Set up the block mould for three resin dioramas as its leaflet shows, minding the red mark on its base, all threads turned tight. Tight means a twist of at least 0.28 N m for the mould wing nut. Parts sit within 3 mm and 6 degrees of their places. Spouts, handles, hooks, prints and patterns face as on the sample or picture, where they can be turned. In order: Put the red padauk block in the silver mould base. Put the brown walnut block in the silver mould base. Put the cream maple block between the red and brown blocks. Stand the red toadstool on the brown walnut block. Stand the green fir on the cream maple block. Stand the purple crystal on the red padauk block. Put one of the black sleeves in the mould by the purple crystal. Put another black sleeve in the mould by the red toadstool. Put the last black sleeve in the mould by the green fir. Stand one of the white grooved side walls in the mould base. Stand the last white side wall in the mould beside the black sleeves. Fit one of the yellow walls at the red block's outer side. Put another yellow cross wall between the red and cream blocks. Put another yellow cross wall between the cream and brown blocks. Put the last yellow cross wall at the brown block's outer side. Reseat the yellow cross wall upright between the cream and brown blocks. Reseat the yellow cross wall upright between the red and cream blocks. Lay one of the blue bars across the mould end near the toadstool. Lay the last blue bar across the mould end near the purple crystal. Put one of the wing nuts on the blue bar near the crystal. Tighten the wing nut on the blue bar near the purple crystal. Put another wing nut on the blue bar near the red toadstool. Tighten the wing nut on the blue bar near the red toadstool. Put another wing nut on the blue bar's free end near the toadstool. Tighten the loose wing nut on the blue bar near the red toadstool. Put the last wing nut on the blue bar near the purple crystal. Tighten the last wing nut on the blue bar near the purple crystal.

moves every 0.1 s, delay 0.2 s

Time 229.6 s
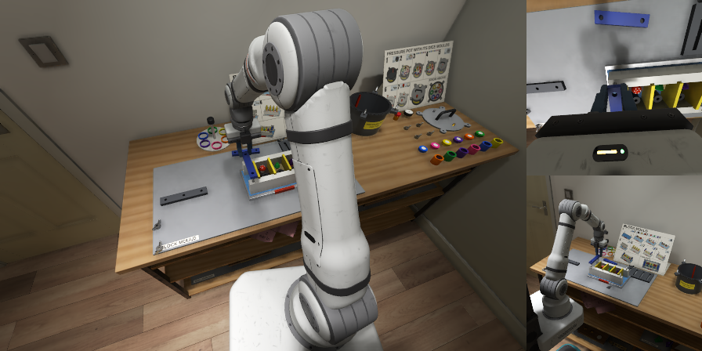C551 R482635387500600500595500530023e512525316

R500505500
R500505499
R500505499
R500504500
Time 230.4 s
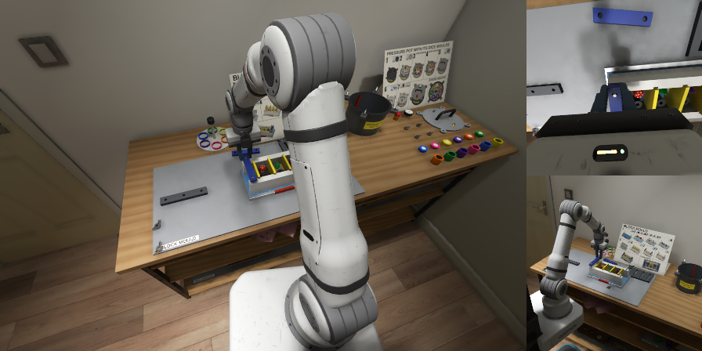C551 R482640387500600500595500530023e511527318

R500505500
R500505500
R500504499
R501502499
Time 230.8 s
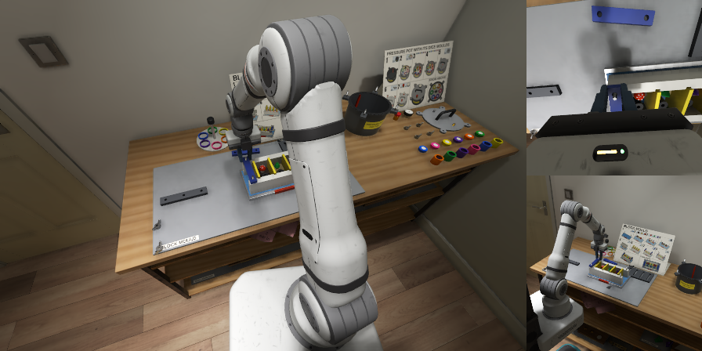C551 R482642387500600500595500530023e511528319

hold
R500500500
hold
R500500500500500500510
R500500500500500500507
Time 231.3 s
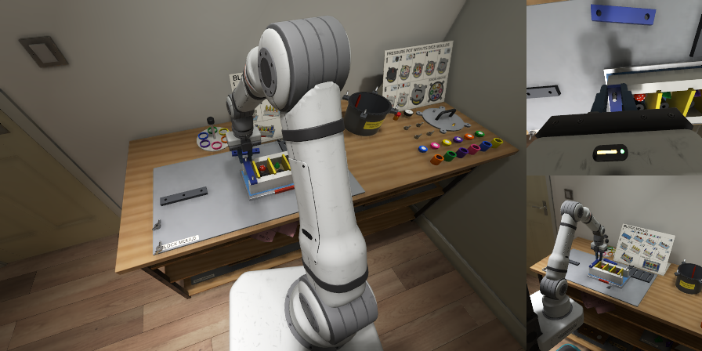C551 R482643387500600500595500530023e511528319

hold
R500500500
hold
hold
